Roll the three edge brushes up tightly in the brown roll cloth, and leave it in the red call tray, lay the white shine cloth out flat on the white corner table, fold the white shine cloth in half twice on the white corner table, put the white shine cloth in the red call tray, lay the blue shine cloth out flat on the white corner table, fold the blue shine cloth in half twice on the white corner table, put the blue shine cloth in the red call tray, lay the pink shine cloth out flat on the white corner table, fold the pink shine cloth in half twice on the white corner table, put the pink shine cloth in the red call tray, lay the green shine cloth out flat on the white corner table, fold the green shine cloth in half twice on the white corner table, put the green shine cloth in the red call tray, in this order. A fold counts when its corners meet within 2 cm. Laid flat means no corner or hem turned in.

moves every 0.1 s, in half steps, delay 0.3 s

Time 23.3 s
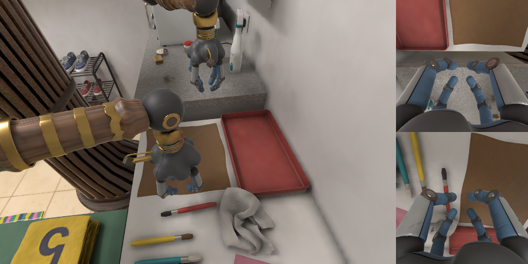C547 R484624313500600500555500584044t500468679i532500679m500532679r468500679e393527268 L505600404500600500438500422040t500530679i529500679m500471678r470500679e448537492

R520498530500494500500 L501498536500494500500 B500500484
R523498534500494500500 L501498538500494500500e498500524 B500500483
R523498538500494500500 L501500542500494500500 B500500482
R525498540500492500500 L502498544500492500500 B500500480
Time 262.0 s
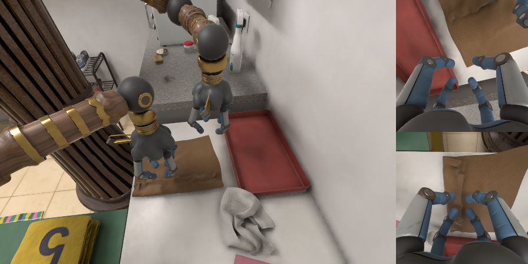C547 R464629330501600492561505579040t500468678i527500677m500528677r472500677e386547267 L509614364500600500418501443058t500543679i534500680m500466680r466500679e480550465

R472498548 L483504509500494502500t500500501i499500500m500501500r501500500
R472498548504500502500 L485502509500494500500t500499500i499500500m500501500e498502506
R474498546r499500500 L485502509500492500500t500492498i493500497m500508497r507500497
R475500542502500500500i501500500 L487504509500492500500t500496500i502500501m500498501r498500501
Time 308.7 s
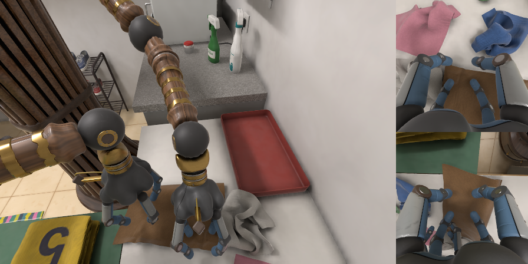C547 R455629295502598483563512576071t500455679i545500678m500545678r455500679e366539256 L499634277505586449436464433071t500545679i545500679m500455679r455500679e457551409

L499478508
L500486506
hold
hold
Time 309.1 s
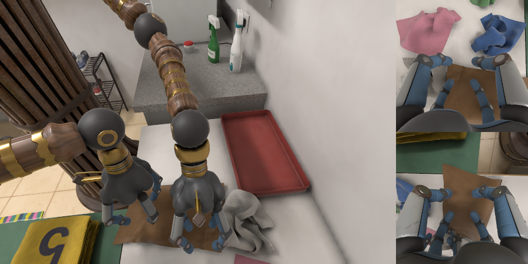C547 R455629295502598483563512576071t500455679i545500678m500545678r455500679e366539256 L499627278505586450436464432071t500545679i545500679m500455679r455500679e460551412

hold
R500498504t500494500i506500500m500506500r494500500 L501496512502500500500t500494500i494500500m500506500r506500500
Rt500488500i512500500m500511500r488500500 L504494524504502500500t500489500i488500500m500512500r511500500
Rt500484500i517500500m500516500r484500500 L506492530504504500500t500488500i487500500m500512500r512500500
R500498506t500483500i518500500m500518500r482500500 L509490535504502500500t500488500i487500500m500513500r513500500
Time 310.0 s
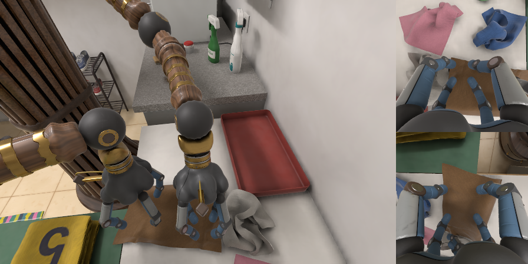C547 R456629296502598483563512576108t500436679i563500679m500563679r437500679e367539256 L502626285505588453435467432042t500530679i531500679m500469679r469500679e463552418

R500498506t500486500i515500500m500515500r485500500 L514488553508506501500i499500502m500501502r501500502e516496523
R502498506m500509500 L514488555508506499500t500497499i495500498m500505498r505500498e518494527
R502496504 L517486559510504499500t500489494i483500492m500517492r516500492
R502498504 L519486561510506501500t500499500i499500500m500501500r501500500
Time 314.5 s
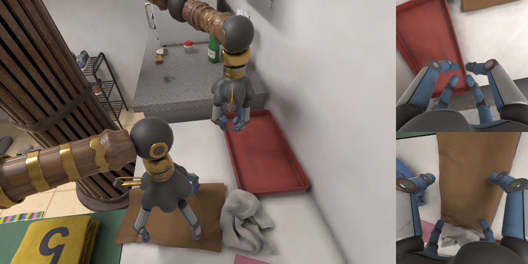C547 R479633294500599486567510574165t500408679i592500679m500592679r408500679e384541263 L525611360501600492419496441030t500525679i525500678m500475679r476500678e482546462

R498508504
R498506504
R498504502
R498504502
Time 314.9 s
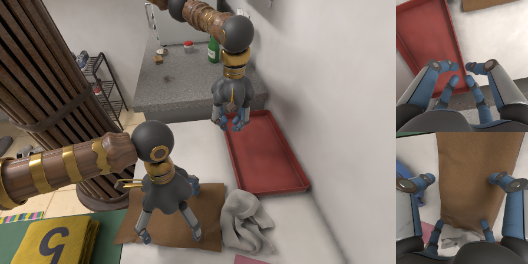C547 R479635294500599486567510574165t500408679i592500679m500592679r408500679e384542263 L525611360501600492419496441030t500525679i525500678m500475679r476500678e482546462

hold
hold
hold
hold
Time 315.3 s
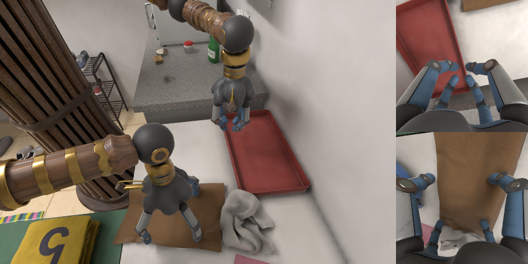C547 R478637294500599486567510574165t500408679i592500679m500592679r408500679e384543264 L525611360501600492419496441030t500525679i525500678m500475679r476500678e482546462

hold
R500498504
R499498508i501500500
R499500510
R499500512
R499498514500498498500
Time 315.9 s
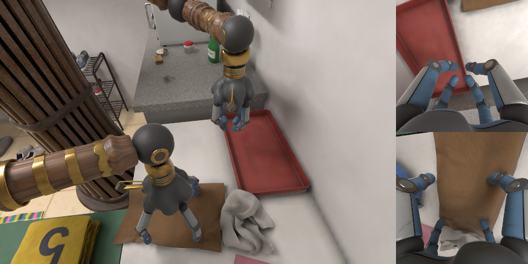C547 R479637294500599487567510574165t500408679i592500679m500592679r408500679e384543264 L525611360501600492419496441030t500525679i525500678m500475679r476500678e482546462

R499498514498496498500e512496503
R499498514
R499498516500498500500
R499500516500498500500
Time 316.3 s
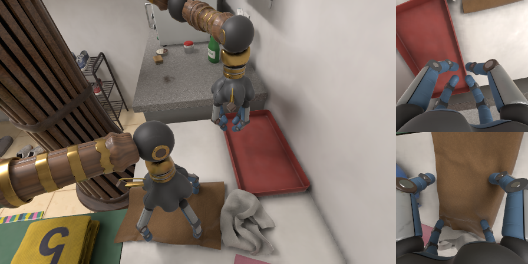C547 R479637296501599487566509574165t500408679i593500679m500592679r408500679e385543264 L525611360501600492419496441030t500525679i525500678m500475679r476500678e482546462

R499498516500498500500
R497500518500498500500
R497500518498496500500i499500500
R499500518
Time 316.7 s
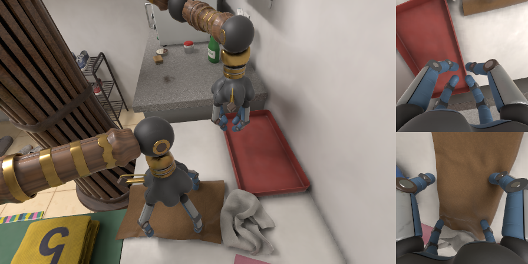C547 R479637299502599486565509576165t500408679i593500679m500592679r408500679e386543264 L525611360501600492419496441030t500525679i525500678m500475679r476500678e482546462

R500500520
R498500520500496498500
R498500520i500501500
R499500518498498500500
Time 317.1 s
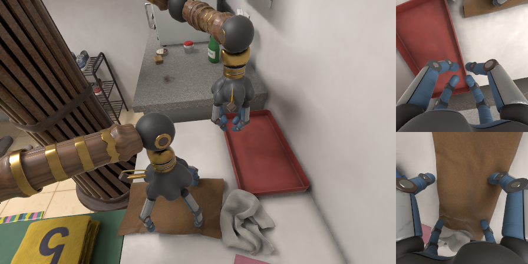C547 R479637303501599486563510577165t500408679i592499679m500592679r408500679e388544265 L525611360501600492419496441030t500525679i525500678m500475679r476500678e482546462

R499500518498496500500
R497500516
R497500516
R497500516498498500500
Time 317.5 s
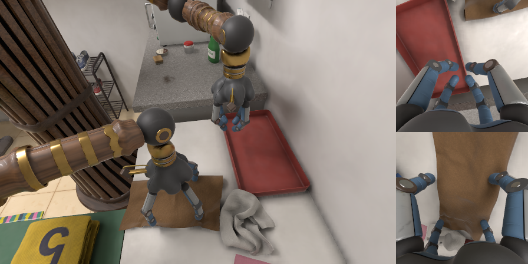C547 R479637307502599487562509578165t500408679i592500679m500592679r408500679e389544266 L525611360501600492419496441030t500525679i525500678m500475679r476500678e482546462

R497500518
R497502518500498500500i501500500
R499502518
R500504520498498498500e515498507
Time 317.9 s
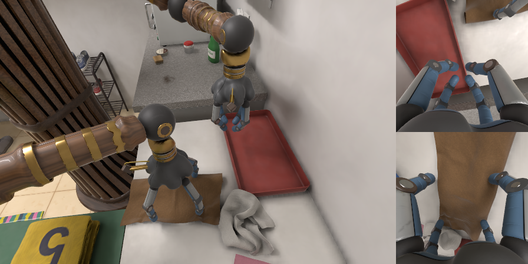C547 R479637310502599486560510579165t500408679i591500679m500592679r408500679e390545267 L525611360501600492419496441030t500525679i525500678m500475679r476500678e482546462

R498504520498496498500
R497506518
R499508514i503502501
R499506508
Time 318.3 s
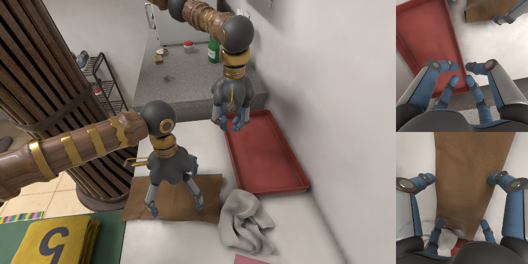C547 R479637314502599486559510580165t500408679i591498679m500592679r408500679e392544268 L525611360501600492419496441030t500525679i525500678m500475679r476500678e482546462

hold
hold
Ri499500500
hold
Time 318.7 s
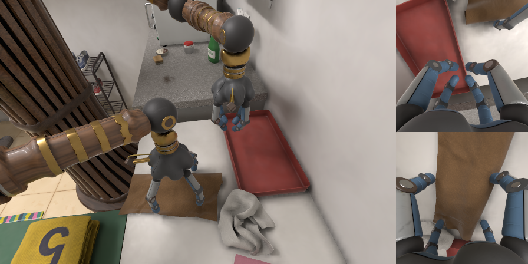C547 R479638316501599487558510581165t500407679i594501679m500592679r408500679e392545269 L525611360501600492419496441030t500525679i525500678m500475679r476500678e482546462

Ri498500500
R496494502500502500500i498499500
R494486502498506500500
R494482502498510500500
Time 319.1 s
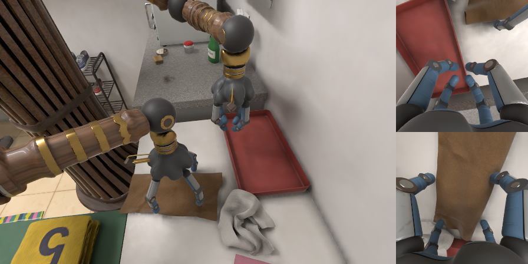C547 R478638316502599486558510581165t500408679i594501679m500592679r408500679e392545269 L525611360501600492419496441030t500525679i525500678m500475679r476500678e482546462

R494482502500510500500
R494488496500508500500
R495492490500506500500
R496494480500506500500
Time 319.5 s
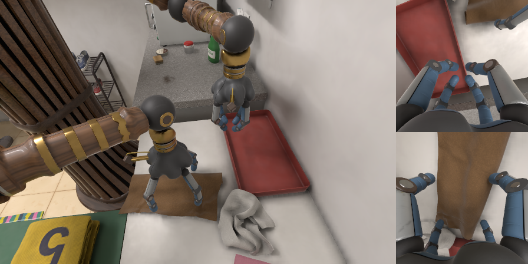C547 R478635316501599486563510577165t500408679i592500679m500592679r408500679e392545268 L525611360501600492419496441030t500525679i525500678m500475679r476500678e482546462

R498496472498506500500
R500496470498506500500
R500496470500504500500
R498496476
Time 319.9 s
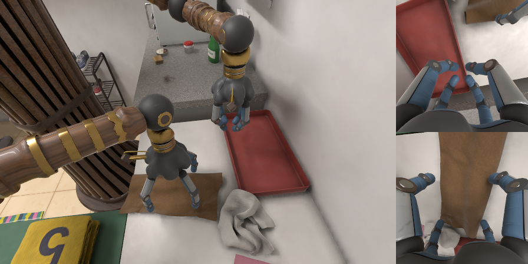C547 R477634312500599486566510574165t500408679i592500679m500592679r408500679e390545267 L525611360501600492419496441030t500525679i525500678m500475679r476500678e482546462

R499496482500502500500
R499500490
R500504498
R500508502
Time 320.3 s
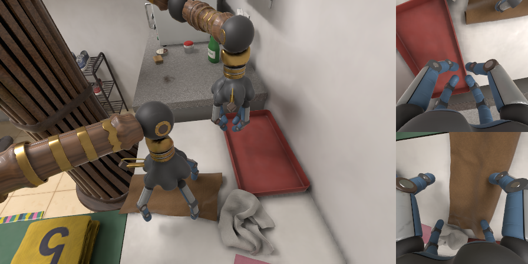C547 R477634306500599486568510572165t500408679i592500679m500592679r408500679e387544266 L525611360501600492419496441030t500525679i525500678m500475679r476500678e482546462

R500510502
R498510502
R498508502
hold
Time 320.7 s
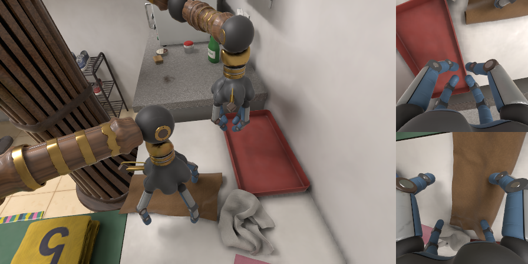C547 R477635305500599486569511572165t500408679i592500679m500592679r408500679e387545266 L525611360501600492419496441030t500525679i525500678m500475679r476500678e482546462

hold
hold
hold
hold
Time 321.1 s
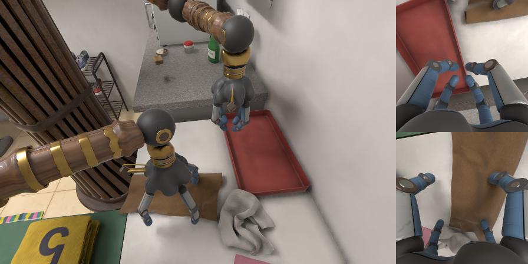C547 R477637305500599486569510572165t500408679i592500679m500593679r408500679e387545266 L525611360501600492419496441030t500525679i525500678m500475679r476500678e482546462

hold
R498498504
R499500508
R499500510498498500500e510496503
R499498512m500499500e512494503
R497500512500498500500
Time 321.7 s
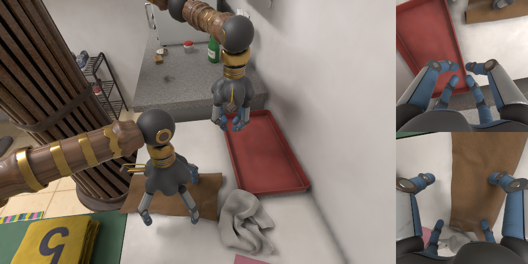C547 R477637305500599486569510572165t500408679i592500679m500592679r408500679e387546266 L525611360501600492419496441030t500525679i525500678m500475679r476500678e482546462

R497500514500498500500
R497500514498498500500
R499500516498496500500m501500500
R499500518
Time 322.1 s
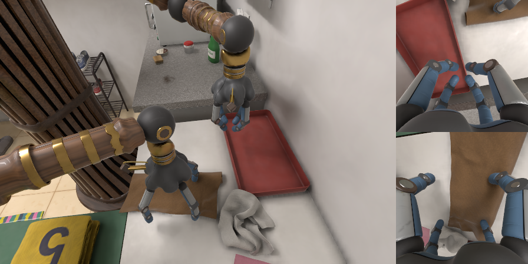C547 R477637308500599486568510573165t500407679i592500679m499592679r408500679e388545267 L525611360501600492419496441030t500525679i525500678m500475679r476500678e482546462

R497500518498496500500
R497500518
R497500518500496500500i501501500
R498500520
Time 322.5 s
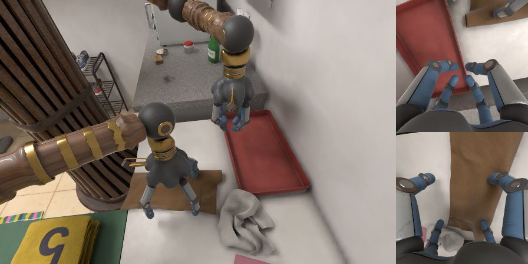C547 R477637311500599486566510574165t500407679i592500679m500592679r408500679e390545267 L525611360501600492419496441030t500525679i525500678m500475679r476500678e482546462

R498500520498498500500m501501500
R500500520498496500500
R499500518i501500499
R499500518500498500500
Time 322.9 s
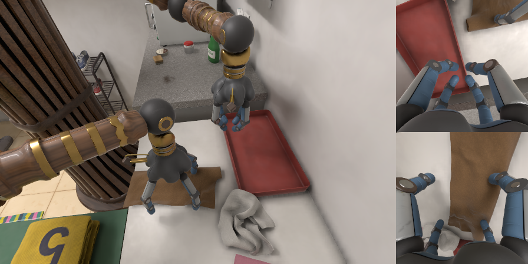C547 R477637315500599486564510576165t500407679i592500679m500592679r408500679e391546269 L525611360501600492419496441030t500525679i525500678m500475679r476500678e482546462

R497500518500496500500
R497500518
R497500518498498500500i500500501
R499500518498498500500
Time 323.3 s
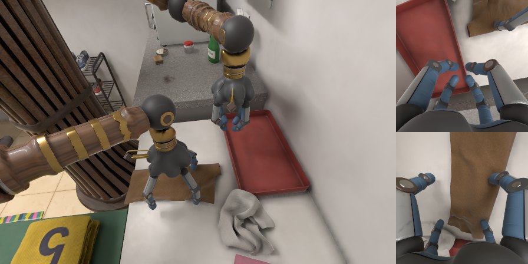C547 R477637318500599487563510577165t500407679i593500678m500592679r408500679e392547270 L525611360501600492419496441030t500525679i525500678m500475679r476500678e482546462

R499502518498496500500
R499502516i499500500
R497504516
R499504516498498502500e519498511
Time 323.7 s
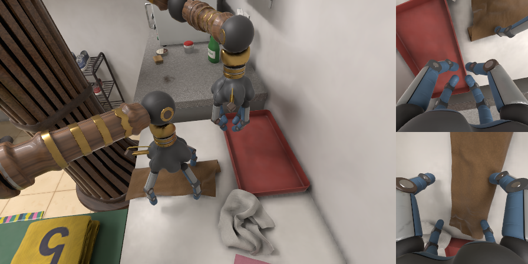C547 R477637322501599487561510579165t500408679i593500679m500592679r408500679e393547271 L525611360501600492419496441030t500525679i525500678m500475679r476500678e482546462

R499504516e519496511
R499504514498498500500
R499504512m500499501
R499502508
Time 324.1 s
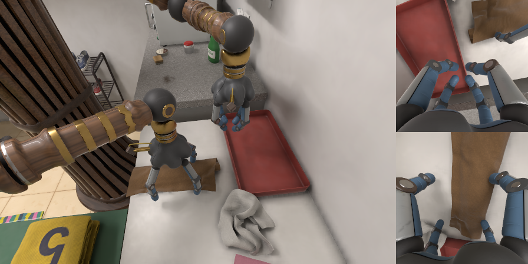C547 R477637325500599487560510579166t500408679i593500679m501593679r408500679e396547272 L525611360501600492419496441030t500525679i525500678m500475679r476500678e482546462

hold
Ri499499501
Rm500499500
hold
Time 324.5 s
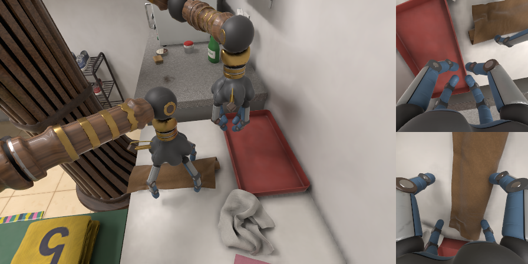C547 R477638327500599487559511580166t500408679i593500679m501593679r408500679e396548273 L525611360501600492419496441030t500525679i525500678m500475679r476500678e482546462

Rt500503500i497500500m499498500r501500500 Lt500503500i503500500m500497500r497500500
R498496502500498498500t500508500i492500500m499493500r507500500 L496498504500506500500t500507500i507500500m500493500r493500500
R498492502t500512500i489500500m500489500r511500500 L495498508500510500500r493500500
R498490502i489500500m500489500r511500500 L495496510500512500500
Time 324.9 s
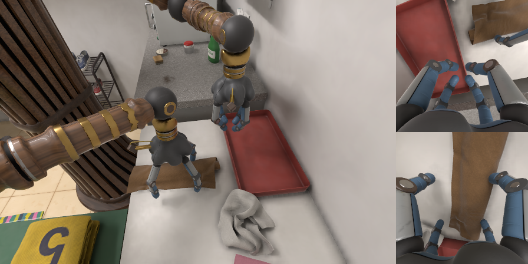C547 R477638327500599486559511580164t500408679i592500679m500592679r408500679e396548273 L525611360501600492419496441031t500525679i525500678m500475679r475500679e482546462

R498488504502500500500t500506500i489500500m500489500r511500500 L493496513500514500500
R498488506504500500500t500504500i488500500m500489500r511500500 L493496515500516498500
R498490506t500504500i488500500m500489500r511500500 L493496515500518498500e507490507
R496494506502500500500t500506500i488500500m500489500r511500500 L493494515502522500500
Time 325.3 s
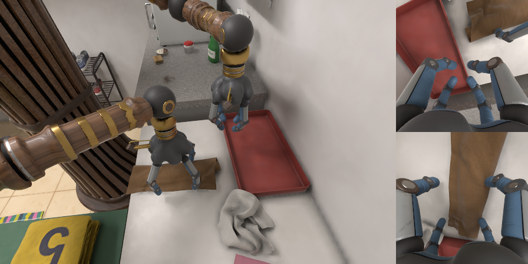C547 R477636327501599487559510580140t500420679i580500679m500580679r420500679e396547272 L524611362500600492414496449043t500532679i531500678m500469679r469500679e482546464

R497498508504500500500t500508500i488500500m500488500r512500500 L491494517502522500500
R499500508t500509500i495500500m500490500r510500500 L491496517500522500500
R499498508502500500500t500511500i495500500m500495500r505500500 L491496519500524500500
R497498510504500500500t500502500i498500500 L489496519502526500500
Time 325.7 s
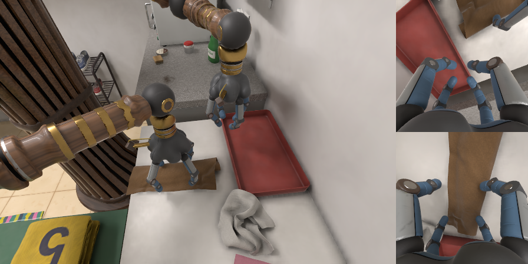C547 R477635328501599490559507581120t500427679i565500679m500567679r434500679e395547272 L523610365500600493407497463044t500532679i531500678m500469679r468500679e483544467

R497500510504502500500t500505499i488500498m500490498r510500498 L489494519502528500500
R497500508t500502500i498500500m500498500r502500500 L490494521500528500500
R497500510502502500500t500505500 L490494523500530500500
R497498512504502500500t500502500i501500500m500501500r499500500 L488494521502530498500e505488514
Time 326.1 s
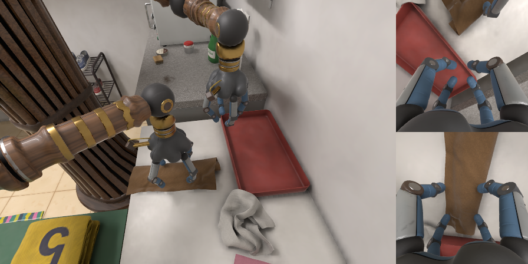C547 R476635330501600492559505580106t500434679i559500679m500560679r440500679e394548272 L521609369499600493402498483044t500532679i531500678m500469679r468500679e483544471

R497498510504502500500t500503500i502500500m500502500r498500500 L490494521502530498500e507486513
R497500508 L490494523500532500500e505490516
R497500510502502502500 L488494523500532500500
R497500510504502502500 L488494523502532500500
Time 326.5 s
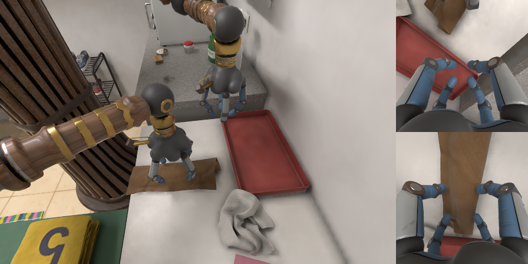C547 R476635332501600495561503579100t500439679i558500679m500558679r442500679e394549272 L519608373499600494400500506044t500532679i531500678m500469679r468500679e484542476

R497500510 L488494523502532500500
R497500508502502500500 L488494523502532500500
R497498508502502500500 L488494523502534500500
R497498508 L488494523502534498500e503486516
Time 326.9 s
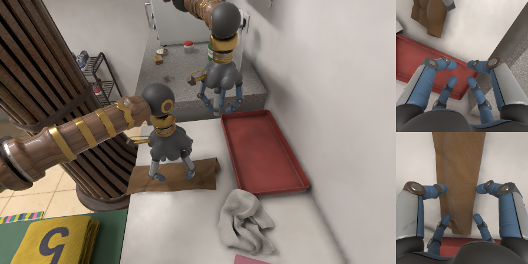C547 R476636334500600497561502579100t500440679i559500679m500559679r441500679e394551273 L517607378498600495405500531044t500532679i531500678m500469679r468500679e484541481

R497500508502500500500 L488492523500532498500e503484518
R498500506 L488494523500532500500
R498500504502502500500 L488494523502532500500
R498498504 L490494523502532500500
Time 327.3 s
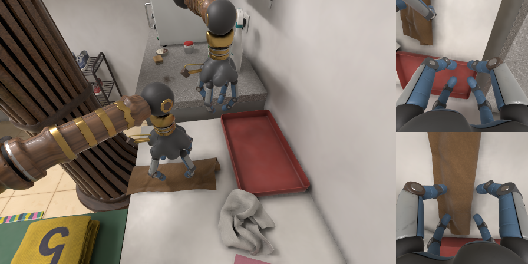C547 R475636336500600498562501578100t500440679i559500679m500559679r441500679e394551273 L514606383499600496416501554044t500532679i531500678m500469679r468500679e484538486

L490494521502532500500
L490494521502530500500
L488494521500530500500
L488494521500530498500e503486514
